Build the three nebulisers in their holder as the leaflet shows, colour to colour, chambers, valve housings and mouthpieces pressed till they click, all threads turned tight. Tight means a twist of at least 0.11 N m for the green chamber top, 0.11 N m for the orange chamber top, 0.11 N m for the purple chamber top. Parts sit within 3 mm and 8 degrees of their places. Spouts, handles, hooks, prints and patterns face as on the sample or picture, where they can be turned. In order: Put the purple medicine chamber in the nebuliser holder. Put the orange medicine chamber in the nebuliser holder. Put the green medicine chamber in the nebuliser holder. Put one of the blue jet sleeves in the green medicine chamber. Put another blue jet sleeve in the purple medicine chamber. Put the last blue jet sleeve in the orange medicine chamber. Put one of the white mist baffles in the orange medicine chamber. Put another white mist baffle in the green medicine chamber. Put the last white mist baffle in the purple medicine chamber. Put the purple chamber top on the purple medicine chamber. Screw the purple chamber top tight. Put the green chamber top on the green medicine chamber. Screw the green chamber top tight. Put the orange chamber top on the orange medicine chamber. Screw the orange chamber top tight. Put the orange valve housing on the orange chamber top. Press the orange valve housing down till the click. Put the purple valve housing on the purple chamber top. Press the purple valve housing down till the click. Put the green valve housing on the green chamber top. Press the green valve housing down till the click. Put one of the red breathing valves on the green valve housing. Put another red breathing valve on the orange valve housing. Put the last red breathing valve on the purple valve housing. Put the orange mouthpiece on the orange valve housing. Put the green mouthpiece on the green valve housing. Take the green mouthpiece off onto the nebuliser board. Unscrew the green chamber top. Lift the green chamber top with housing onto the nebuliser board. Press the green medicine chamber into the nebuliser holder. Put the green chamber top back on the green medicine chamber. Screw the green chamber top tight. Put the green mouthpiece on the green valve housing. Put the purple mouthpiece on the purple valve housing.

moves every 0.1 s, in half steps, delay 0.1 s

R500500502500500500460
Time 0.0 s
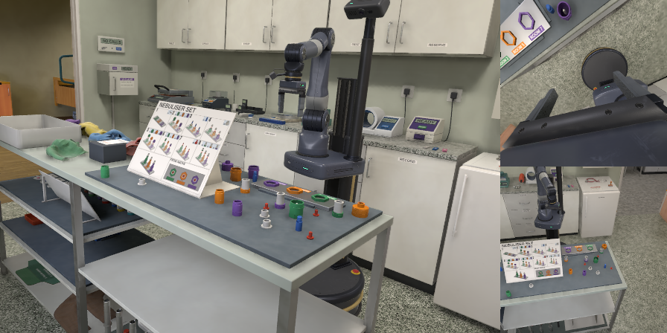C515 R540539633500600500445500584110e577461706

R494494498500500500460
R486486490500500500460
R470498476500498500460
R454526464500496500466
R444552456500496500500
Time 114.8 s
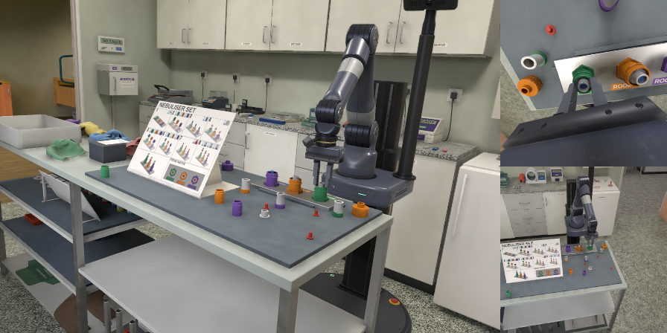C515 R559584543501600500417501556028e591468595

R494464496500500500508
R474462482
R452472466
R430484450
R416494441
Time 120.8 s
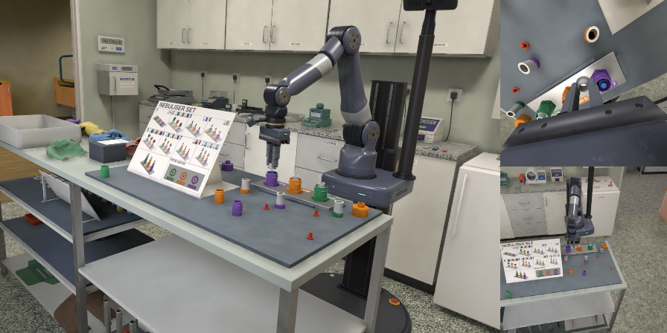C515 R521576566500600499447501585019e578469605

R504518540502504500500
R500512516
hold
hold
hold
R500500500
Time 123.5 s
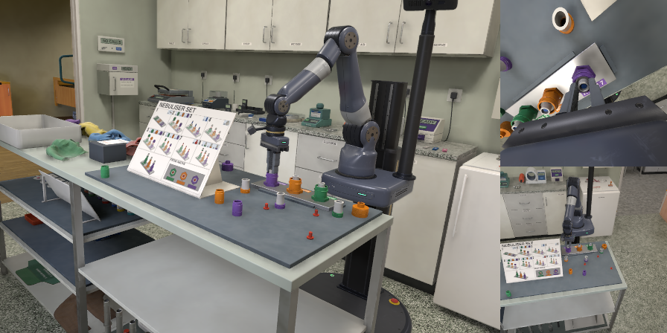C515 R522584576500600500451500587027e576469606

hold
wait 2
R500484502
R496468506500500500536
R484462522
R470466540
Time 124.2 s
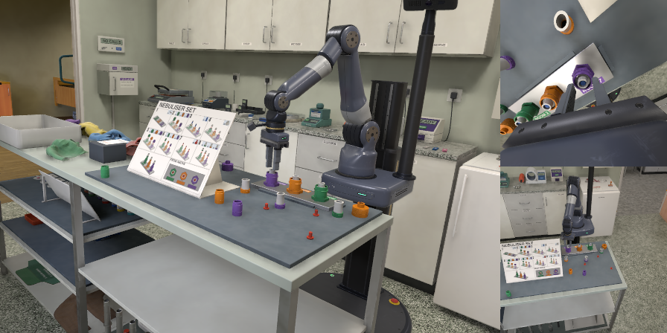C515 R521580577500600500451500587039e577468608

R456474560500502500500
R446482574
R442488580500504500500
R442492580
R440494580
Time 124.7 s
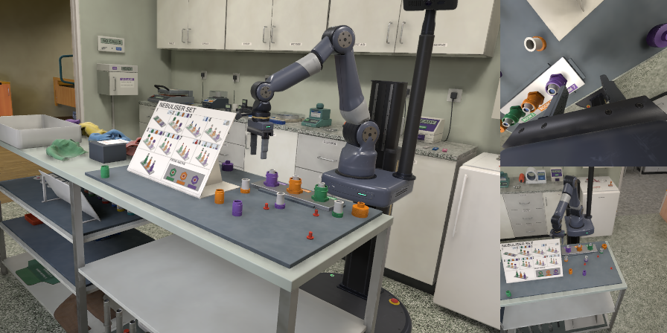C515 R507575594500600499453501588064e575468614

R440496582502502500500
R440500582502504500500
R440502580500504502500
R440506580500504502500
R442512578
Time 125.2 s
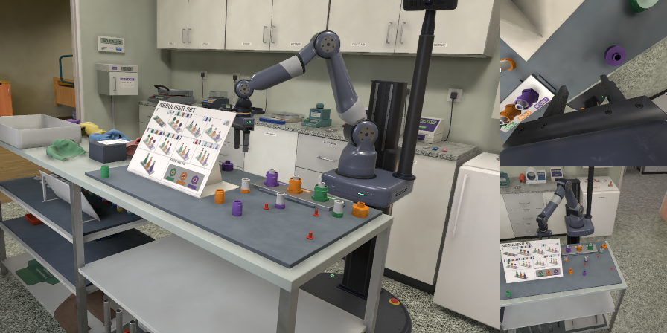C515 R491574616500600499455501589064e564473621

R448524572502502500500
R456534562
R472536538500502502500
R488530518
R498516504
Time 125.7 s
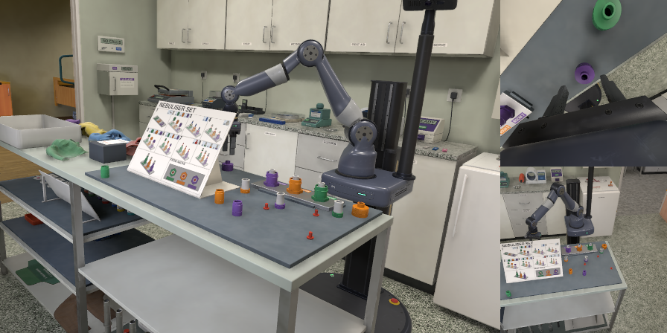C515 R479582632500600499456501590064e552481628

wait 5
R502498500
hold
R502498500
hold
hold
hold
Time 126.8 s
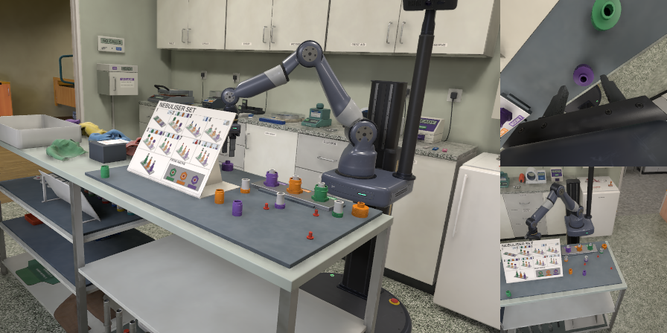C515 R479583632500600500456500590064e552481628

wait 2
R502514500
R502532500
R502542500
R500540500
R502540500
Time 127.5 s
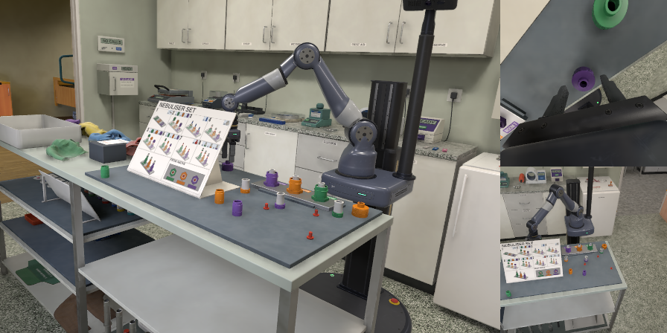C515 R479590632500600500456500590064e549483629

R502536500
R502526500
R500516500
R502508500
hold
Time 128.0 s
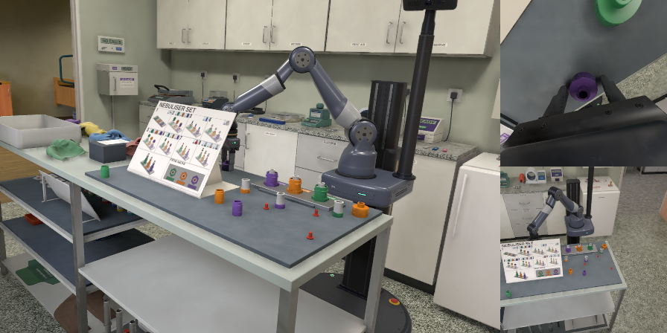C515 R479598632500600500456500590064e546487629

hold
R500498500500500500482
hold
hold
hold
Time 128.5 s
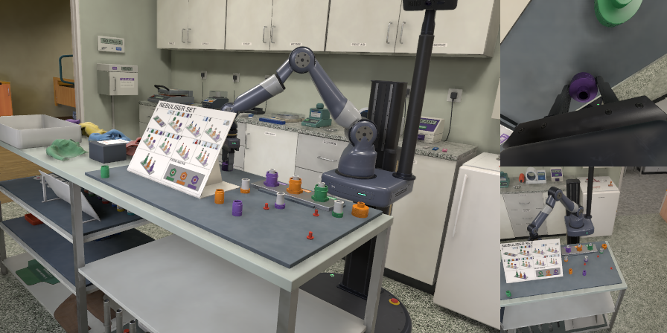C515 R479598632500600500456500590047e545487629

hold
hold
R502482500
R504464496
R514450484500496500500
R526444466500492500500
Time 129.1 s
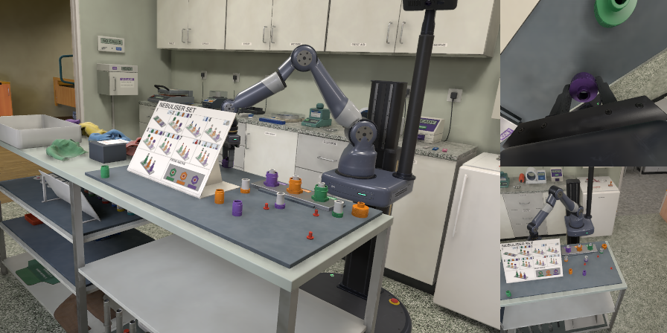C515 R480593631500600500456500590047e547485629

R542446446500486500500
R552456432500480500500
R558468424500474500500
R560474422500472500500
R562476422500472500500
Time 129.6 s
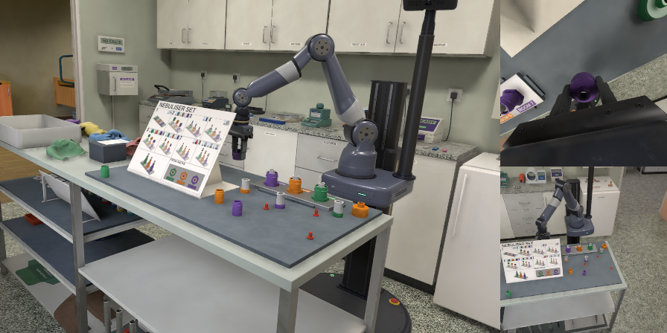C515 R492582615499600500441500581047e560475622

R562478420500474498500
R560480422500474498500
R560482422498472500500
R560486422498474500500
R560488422500476498500
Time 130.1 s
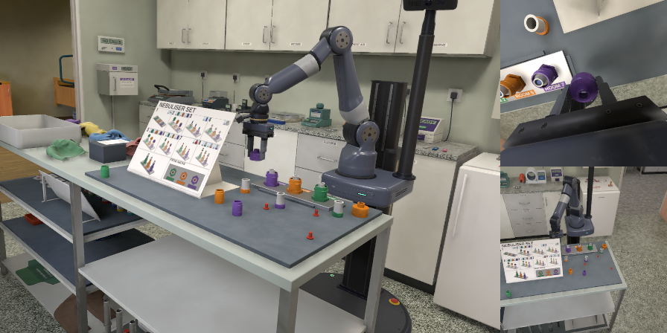C515 R509576593499600500422500563047e573469614

R556492426500480498500
R550500434498486500500
R534510454498492500500
R518516476
R508512492
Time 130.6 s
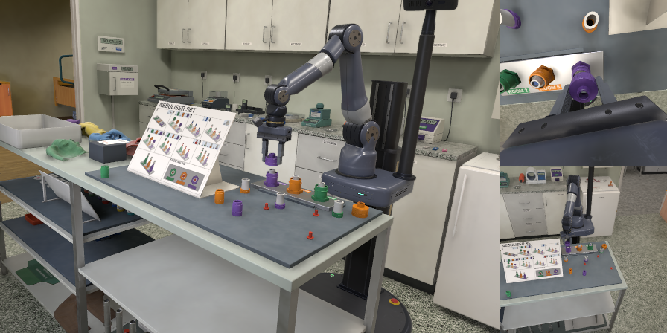C515 R521577576500600500414500552047e580467609

R504504498
hold
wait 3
R498498502
hold
R500500502
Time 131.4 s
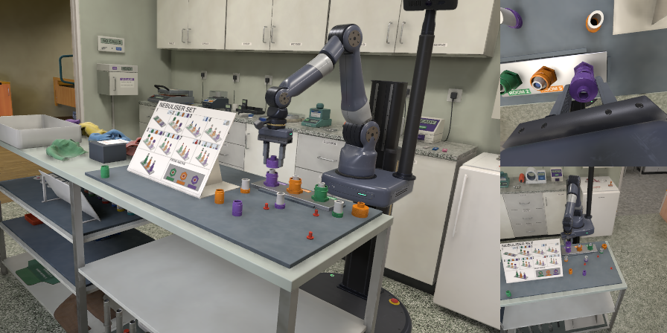C515 R522578576500600500414500552047e579467608

hold
R500500502
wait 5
R500504502
R500512502
R502516500
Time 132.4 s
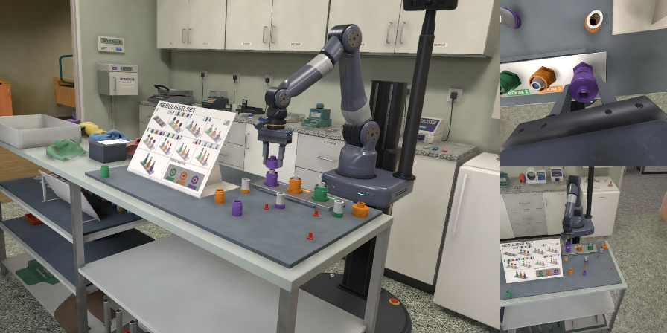C515 R521579576500600500414500552047e579467608

R502514500
R502514502
R500512502
R500508502500510500500
R500502500500524500500
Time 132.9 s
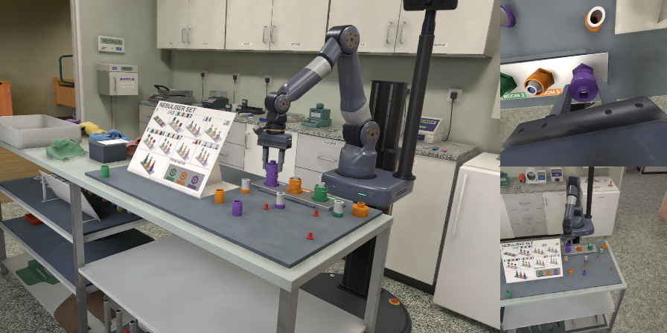C515 R521583576500600500415500553047e577468607

R500500500500530500500
R502500500500530500500
R502502502500528500500
R500502502500528500500
R500502502500528500500
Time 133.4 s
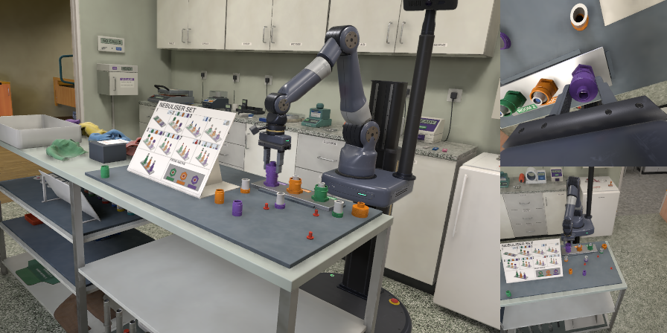C515 R522583576500600500432500573047e577469607

R500500500500528500500
R500500500500528500500
R500500500500528500500
R502498502500518500500
R502498502
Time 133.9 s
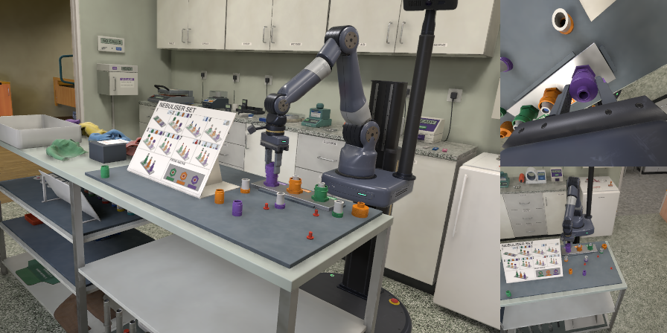C515 R521584576500600500453500588047e576469607

hold
hold
R500500500
R500502500500500500507
hold
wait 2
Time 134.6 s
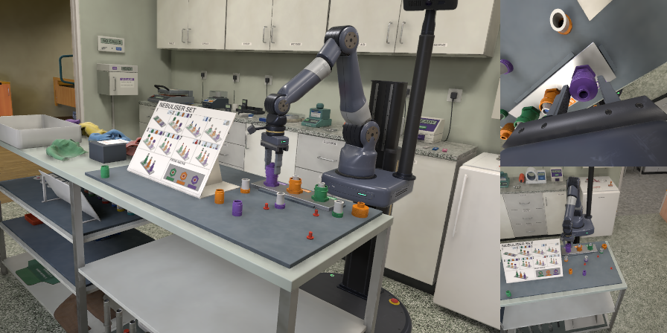C515 R521584576500600500454500589054e576469607

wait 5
R500498502500488500500
R500498502500476500500
R500498500500470500500
R500498500500464500500
R500500500500438500500
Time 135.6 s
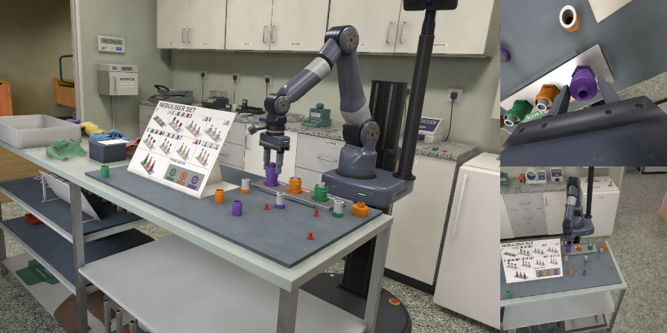C515 R521584576500600500439500579054e576469607

R500500500500410500500
R500500500500398500500
R502498502500394500500
R502498502500396500500
R500500502500396500500
